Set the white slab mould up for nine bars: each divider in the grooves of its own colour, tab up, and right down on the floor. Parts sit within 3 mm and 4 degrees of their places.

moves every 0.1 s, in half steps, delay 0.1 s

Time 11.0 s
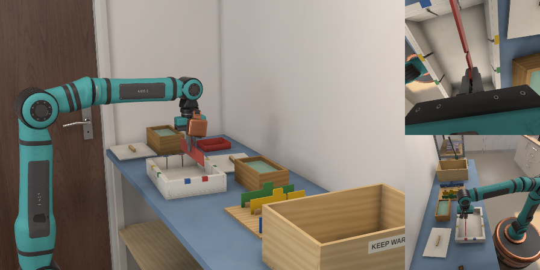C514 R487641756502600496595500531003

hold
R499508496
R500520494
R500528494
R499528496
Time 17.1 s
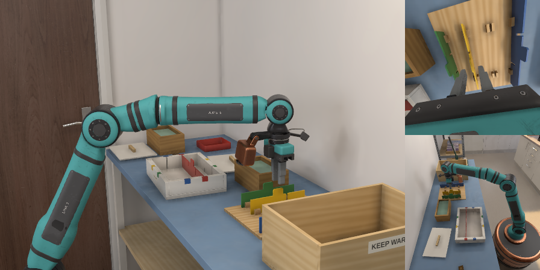C514 R558645675500600500539500408027

hold
hold
hold
R497498503
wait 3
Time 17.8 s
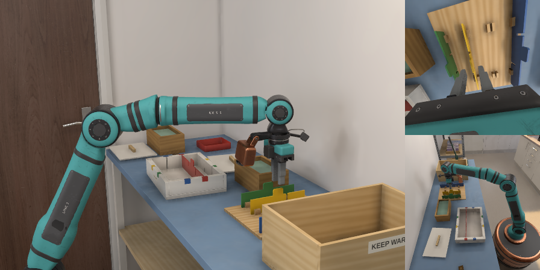C514 R558645675500600500539500408027

R498496501
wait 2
R498522501
R498550501
R498574501
R498582501
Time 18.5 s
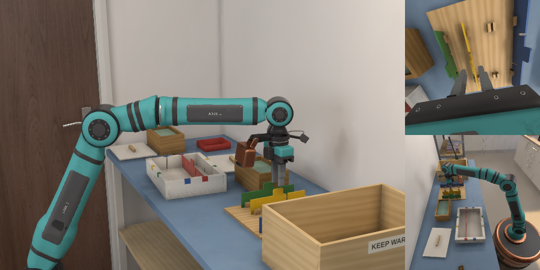C514 R558649675500600500539500408027

R496570501
R496554501
R498532499
R498518499
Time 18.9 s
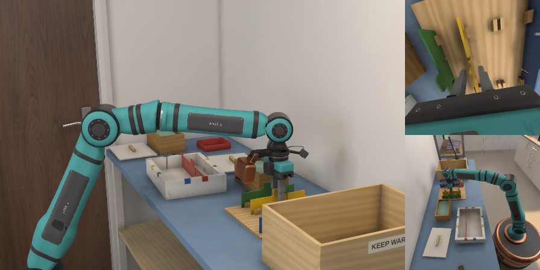C514 R557661675500600500539500408027

hold
hold
hold
hold
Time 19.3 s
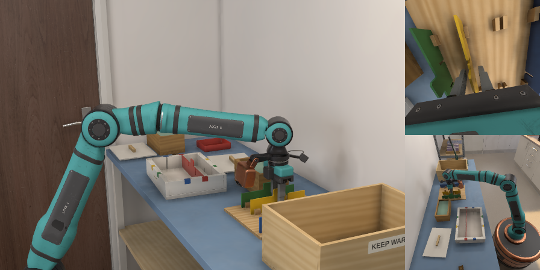C514 R557662675500600500539500408027

R498498501500500500473
hold
hold
hold
R498482501
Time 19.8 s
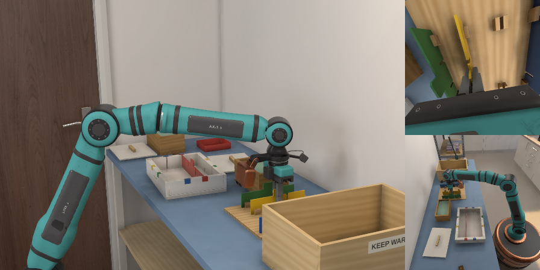C514 R557662675500600500539500408003

R498454501
R498416501
R494384505500498500500
R482374520500486500500
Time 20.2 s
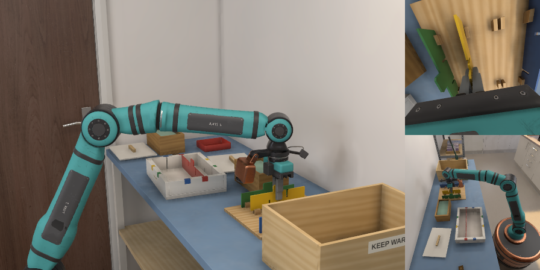C514 R557655675500600500539500408003

R460384543500468500500
R439406565500450500500
R424432580500436500500
R418456586500428500500
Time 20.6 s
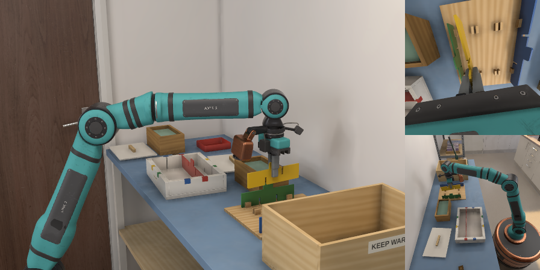C514 R552638682500600500555500416003

R419474585499424502500
R421484583499422502500
R424490580499422502500
R427494577498420499500
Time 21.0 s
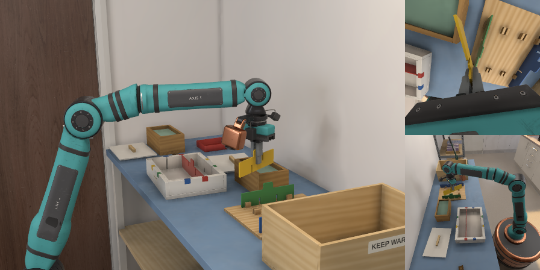C514 R539634695499600499584500446003

R430496575498420499500
R430496573498422499500
R433498572500422500500
R434498570500422500500
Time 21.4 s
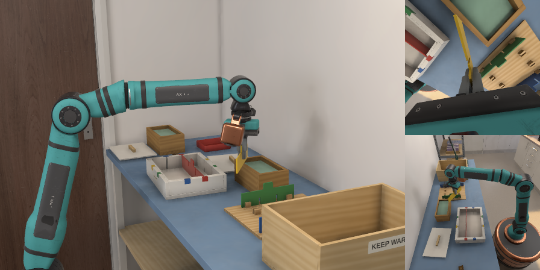C514 R528633707500600498599500487003

R434496568500422500500
R434496570500422500500
R434496568498422499500
R435498571498422499500
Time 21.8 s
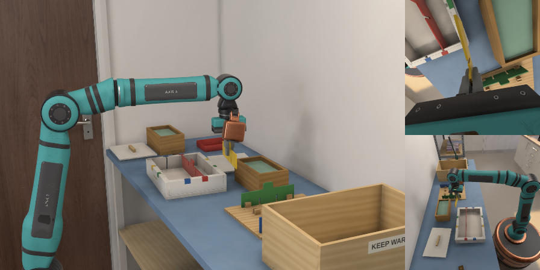C514 R518633718501600498596500529003

R436498569500422500500
R434498570500422500500
R434498570500422500500
R431496571501422498500
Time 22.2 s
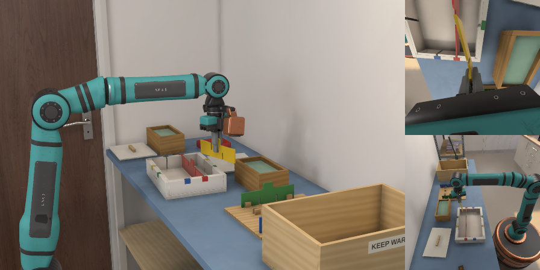C514 R507634731502600497571500571003

R431498571501422498500
R430498573501422498500
R430498575500422500500
R427502579500422500500
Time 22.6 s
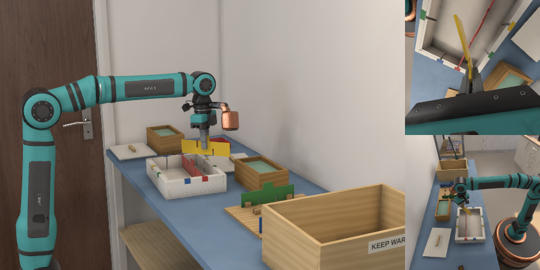C514 R498634741504600498539500592003

R424504582500422500500
R419508585502424499500
R418514586502426499500
R425520578502436499500
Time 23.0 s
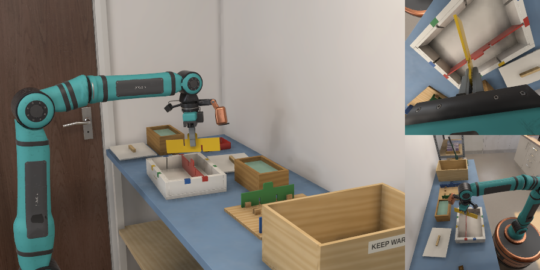C514 R486635754505600499497501600003

R440528562502450501500
R458528542502468501500
R477526522502482501500
R490518507
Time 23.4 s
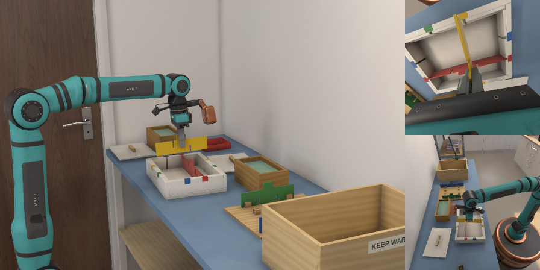C514 R477639764505600501471500596003

R496512501
hold
hold
hold
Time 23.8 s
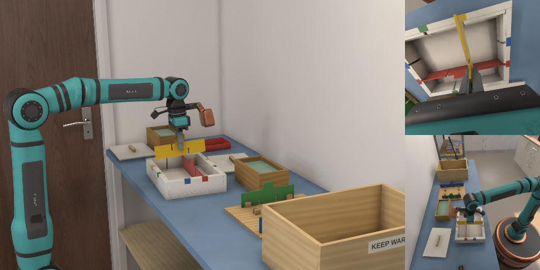C514 R477642765505600502469500595003

R499498498
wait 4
R499498496
hold
hold
hold
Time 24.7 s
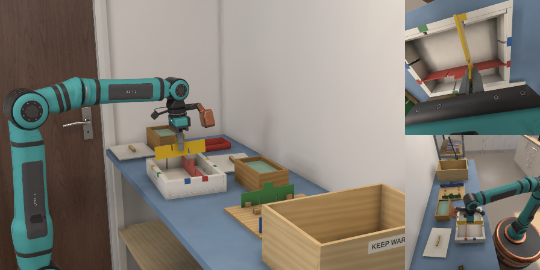C514 R477642764505600502469500595003

hold
R498508499
R498518499
R498528499
R499530498
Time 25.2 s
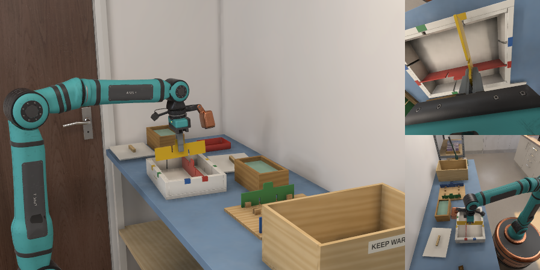C514 R477644765505600502469500595003

R499526498
R499520498
R494514498
R493510496
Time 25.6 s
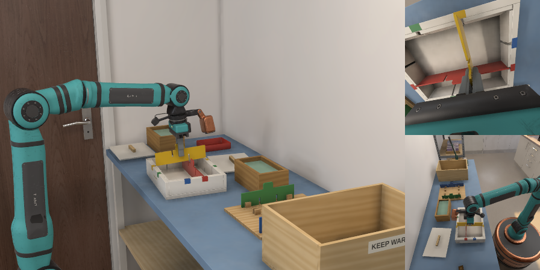C514 R477648765505600502469500595003

R493508496499500502500
R495508496499500504500
R499512498498500506500
R501520498498500508500
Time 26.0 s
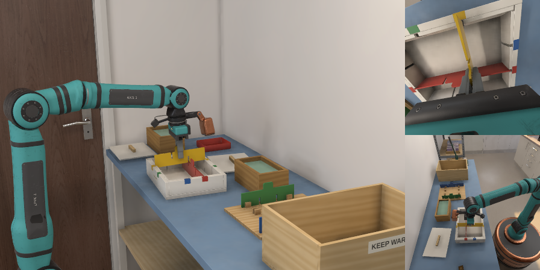C514 R476650764504600501469500595003

R501530498
R501538498496500505500
R501542498
R501540498
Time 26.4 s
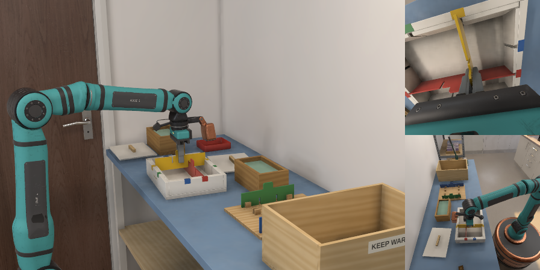C514 R477656765500600500469500595003

R499536498
R499528498
hold
hold
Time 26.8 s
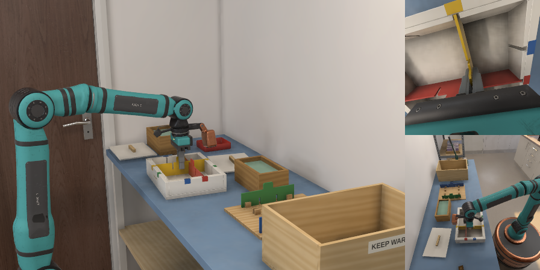C514 R477661765500600500469500595003

hold
R499500498
hold
hold
R499500498500500500524
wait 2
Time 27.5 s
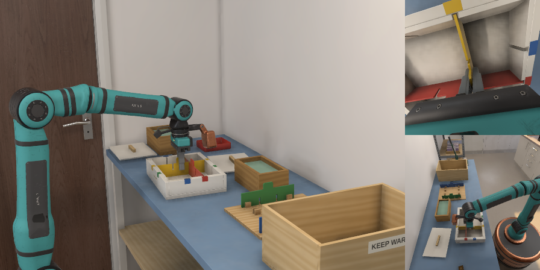C514 R477661765500600500469500595024

hold
R498480499
R498452499
R503418490
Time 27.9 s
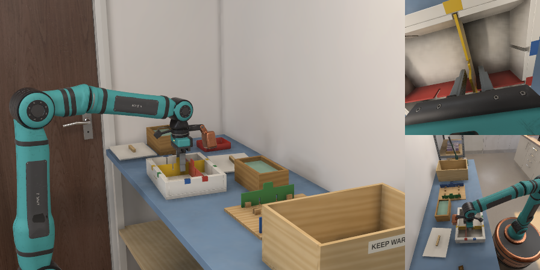C514 R477660765500600500469500595027

R513390477
R533388453
R556408425
R575436401500498500500
